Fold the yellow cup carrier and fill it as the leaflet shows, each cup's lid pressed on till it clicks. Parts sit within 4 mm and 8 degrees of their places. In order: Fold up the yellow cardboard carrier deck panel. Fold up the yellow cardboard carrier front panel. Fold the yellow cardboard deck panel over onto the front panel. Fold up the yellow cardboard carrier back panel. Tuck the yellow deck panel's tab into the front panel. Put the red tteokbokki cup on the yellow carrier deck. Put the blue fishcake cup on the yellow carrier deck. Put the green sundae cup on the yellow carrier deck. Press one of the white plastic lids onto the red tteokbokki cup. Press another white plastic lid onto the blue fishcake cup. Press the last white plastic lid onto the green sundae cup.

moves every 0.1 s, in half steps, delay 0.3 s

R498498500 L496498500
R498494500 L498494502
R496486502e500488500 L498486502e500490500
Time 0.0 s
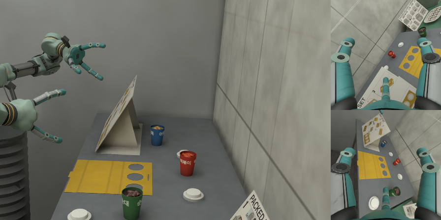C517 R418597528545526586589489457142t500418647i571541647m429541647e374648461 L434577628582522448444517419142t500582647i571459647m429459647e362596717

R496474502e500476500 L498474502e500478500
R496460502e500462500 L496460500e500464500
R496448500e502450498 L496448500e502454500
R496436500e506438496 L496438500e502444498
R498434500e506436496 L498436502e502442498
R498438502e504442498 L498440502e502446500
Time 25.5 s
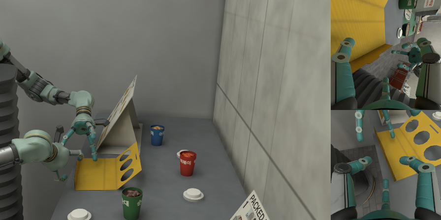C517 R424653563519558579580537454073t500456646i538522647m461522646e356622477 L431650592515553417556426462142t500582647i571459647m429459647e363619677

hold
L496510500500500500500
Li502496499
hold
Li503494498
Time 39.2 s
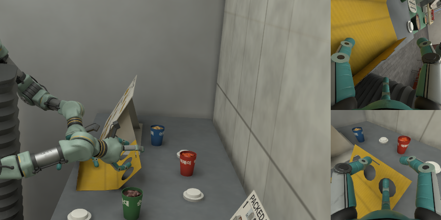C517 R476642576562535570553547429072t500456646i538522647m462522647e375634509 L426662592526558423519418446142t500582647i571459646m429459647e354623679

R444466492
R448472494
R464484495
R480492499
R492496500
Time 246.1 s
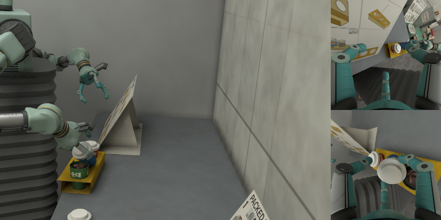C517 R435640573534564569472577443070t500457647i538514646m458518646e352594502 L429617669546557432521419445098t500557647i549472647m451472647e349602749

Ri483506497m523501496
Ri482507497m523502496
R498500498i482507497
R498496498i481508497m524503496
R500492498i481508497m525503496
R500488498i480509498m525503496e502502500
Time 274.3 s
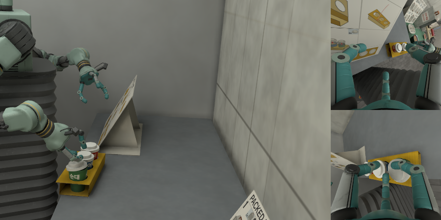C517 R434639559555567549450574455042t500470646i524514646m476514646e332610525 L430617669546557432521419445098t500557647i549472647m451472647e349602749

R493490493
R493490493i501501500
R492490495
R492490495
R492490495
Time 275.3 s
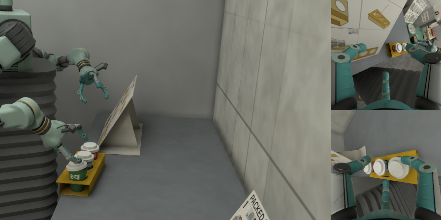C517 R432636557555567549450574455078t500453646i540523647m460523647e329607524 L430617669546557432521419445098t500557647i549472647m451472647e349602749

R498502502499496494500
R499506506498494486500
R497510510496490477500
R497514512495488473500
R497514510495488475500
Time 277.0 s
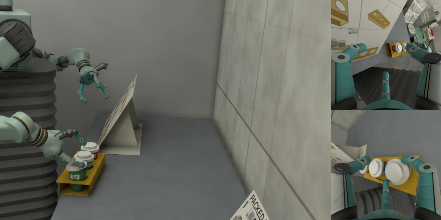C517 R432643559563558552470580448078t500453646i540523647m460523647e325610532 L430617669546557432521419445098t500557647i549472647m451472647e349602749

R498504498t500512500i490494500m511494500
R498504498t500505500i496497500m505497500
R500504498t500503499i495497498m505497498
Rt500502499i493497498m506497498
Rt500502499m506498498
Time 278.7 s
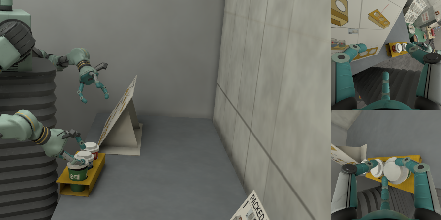C517 R434641559557562554462578451049t500470645i530515646m470515646e331609525 L430617669546557432521419445098t500557647i549472647m451472647e349602749

hold
hold
hold
hold
hold
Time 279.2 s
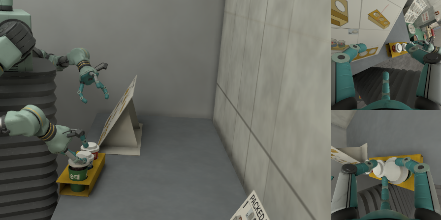C517 R435640559552564556456577453049t500470645i530515646m470515646e334609522 L430617669546557432521419445098t500557647i549472647m451472647e349602749

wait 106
R496506500498500504500
R494514499495500506500
R494520499
R494520501
R496518500498500500500
R496516500
R498518498
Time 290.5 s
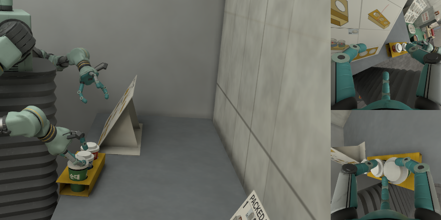C517 R434643559551567555455575451049t500470645i530515646m470515646e334609522 L430617669546557432521419445098t500557647i549472647m451472647e349602749

R496522498i494501499
R496526498
R496530498
R496534498
R496538498
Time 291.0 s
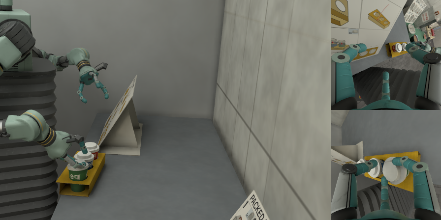C517 R434646559552567554455575450046t500470645i528506644m468512646e333610524 L429617669546557432520419445098t500557647i549472647m451472647e349602749

R498540498i496513503
R498544498
R500540498
R502532500
R504516500
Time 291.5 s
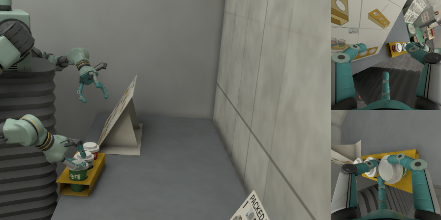C517 R433649558552566554456575450045t500470645i529494639m469501642e332610525 L429617669546557432520419445098t500557647i549472647m451472647e349602749

R506502505
R508488505
R507478507
R506474505
R504474504
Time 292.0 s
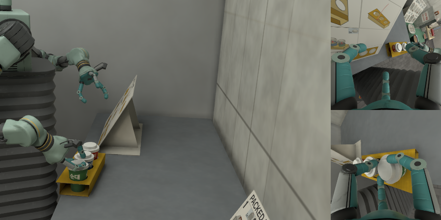C517 R433648558552566554456575451045t500470645i529497641m469505644e333610524 L429617669546557432520419445098t500557647i549472647m451472647e349603749

R502480502
hold
hold
Ri494501499
Ri494501499
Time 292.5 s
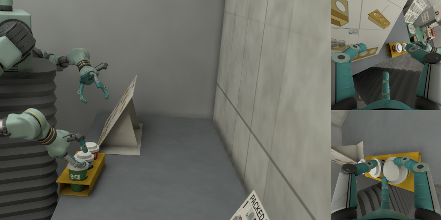C517 R434644559551567554455574451049t500470645i530512646m469515646e334609522 L430617669546557432521419445098t500557647i549472647m451472647e349602749

hold
hold
hold
R498500498
hold
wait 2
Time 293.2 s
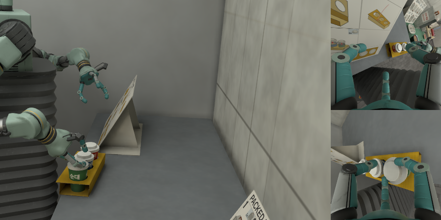C517 R434644559551567554455574451049t500470645i530513646m469515646e334609522 L430617669546557432521419445098t500557647i549472647m451472647e349602749

hold
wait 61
R498490500
R498480500e504500496
R498474500e505498494
R498472500e505496492
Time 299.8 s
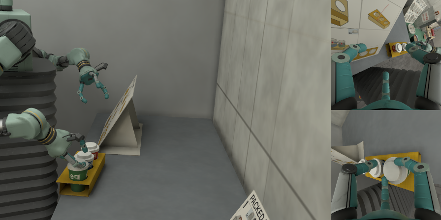C517 R434644559551567554455574451049t500470645i530513646m469515646e334609522 L430617669546557432521419445098t500557647i549472647m451472647e349602749

R498480500500500500500e505496494
R498488500
hold
hold
hold
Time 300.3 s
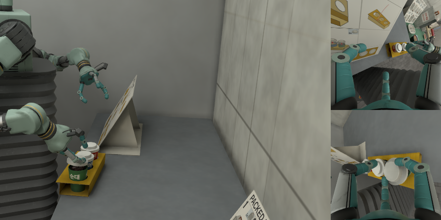C517 R434640559551567554454574451049t500470645i530514646m469515646e334608521 L430617669546557432520419445098t500557647i549472647m451472647e349602749

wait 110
R496504498505500494500
R496510498511500489500
R494514495513500487500
R496514496513500487500
R496514498509500491500
R498516498
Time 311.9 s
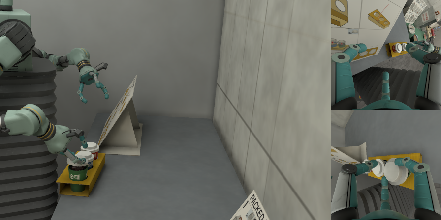C517 R434641559553563556457577453049t500470645i530514646m469515646e332609524 L430617669546557432521419445098t500557647i549472647m451472647e349602749

R498516500
R498518498
R496520498
R496522498
R494524497
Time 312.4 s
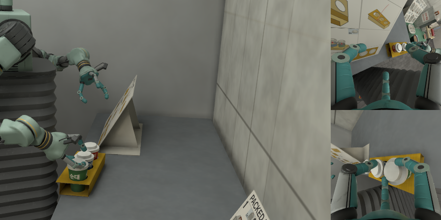C517 R434644559556558560461582457049t500470645i530513646m469515646e331611527 L430617669546557432521419445098t500557647i549472647m451472647e349602749

R494528497
R496532498
R496536498
R496540498
R496542498
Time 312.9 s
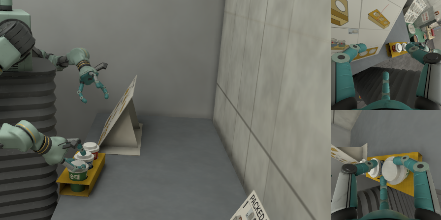C517 R433648558556557560462582457046t500470645i531506644m470506644e330611528 L429617669546557432520419445098t500557647i549472647m451472647e349602749

R498538498
hold
hold
hold
hold
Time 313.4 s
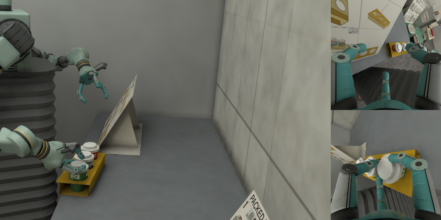C517 R432651557557557560463582458045t500470645i532495641m471495640e330612529 L429617669546557432520419445098t500557647i549472647m451472647e349602749

R502524502
R504512502
R506496505
R507482507
R507472507
R506468505e502500496
R504468504
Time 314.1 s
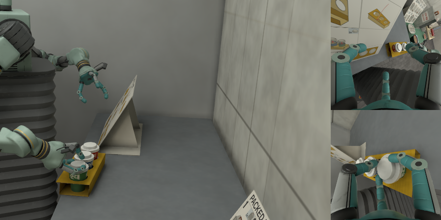C517 R433650557556557560462582457045t500470645i532500642m471500642e330611528 L429617669546557432520419445098t500557647i549472647m451472647e349602749

R500476504
R498484502
hold
hold
R498496500
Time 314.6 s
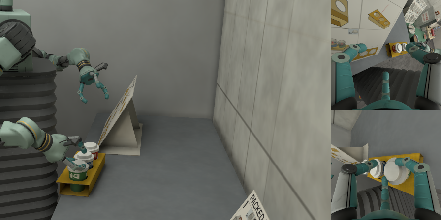C517 R434645559556558559461582457049t500470645i530515646m470515646e331611527 L430617669546557432521419445098t500557647i549472647m451472647e349602749

hold
hold
hold
hold
hold
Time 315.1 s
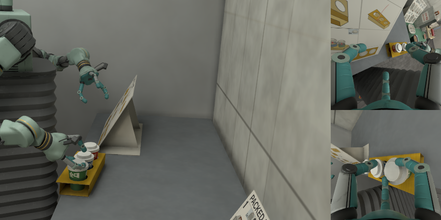C517 R434644559556558559461582457049t500470645i530515646m470515646e331611527 L430617669546557432521419445098t500557647i549472647m451472647e349602749

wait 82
R500496502
hold
R500496504
R500500502
R498502502
R498504500
hold
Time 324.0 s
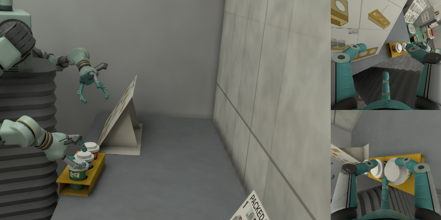C517 R434644559556558559461582457049t500470645i530515646m470515646e331611527 L430617669546557432521419445098t500557647i549472647m451472647e349602749

R498500500
hold
hold
hold
hold
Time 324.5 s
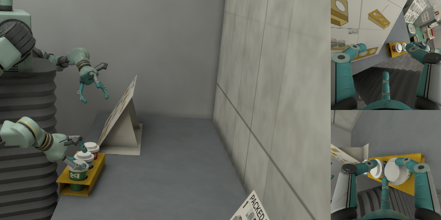C517 R434645559556558559461582457049t500470645i530515646m470515646e331611528 L430617669546557432521419445098t500557647i549472647m451472647e349602749

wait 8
R498494500t500496500i498501499m502501499
Rt500489501i505505500m495505500
R496488498t500485501i509507500m491507500
R493474493i510507501m491507501
R487456487i506504500m494504500
R486438480
R488426477
R497414470
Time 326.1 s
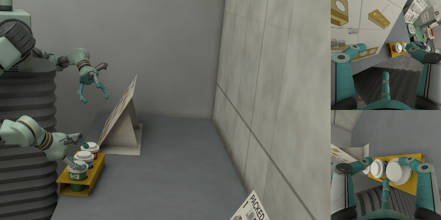C517 R434643559556558559461582457074t500455646i539522647m461522647e330610526 L430617669546557432521419445098t500557647i549472647m451472647e349602749

R506406462e518478464
R513402457e530488465
R515402457e536488464
R514414463e536492468
R511432471e535500478
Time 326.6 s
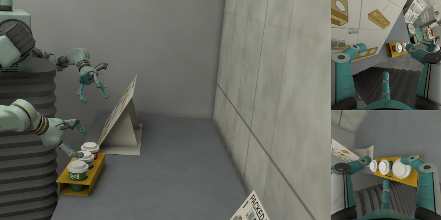C517 R433626553556558559461581457076t500454646i540523646m460523646e332604519 L430617669546557432521419445098t500557647i549472647m451472647e349602749

R506458483e525508491
R501478490
hold
R498496500
hold
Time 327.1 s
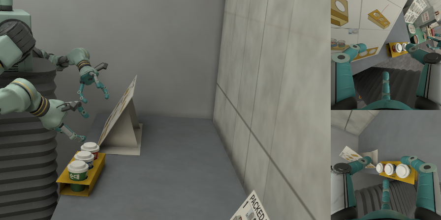C517 R436612546556558559461582457076t500454646i540523646m460523646e337603514 L430617669546557432521419445098t500557647i549472647m451472647e349602749

hold
hold
hold
hold
hold
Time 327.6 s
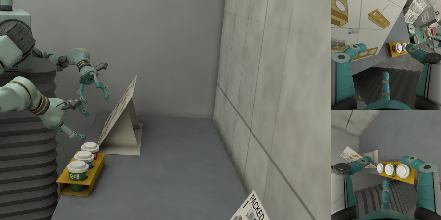C517 R436611546556558559461582457076t500454646i540523646m460523646e338603514 L430617669546557432521419445098t500557647i549472647m451472647e349602749

hold
hold
hold
hold
hold
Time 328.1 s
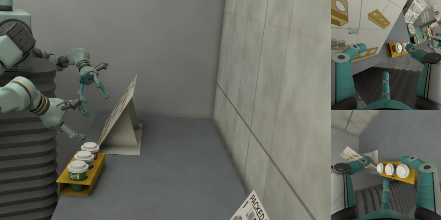C517 R436611546556558559461582457076t500454646i540523646m460523646e338603515 L430617669546557432521419445098t500557647i549472647m451472647e349602749

done
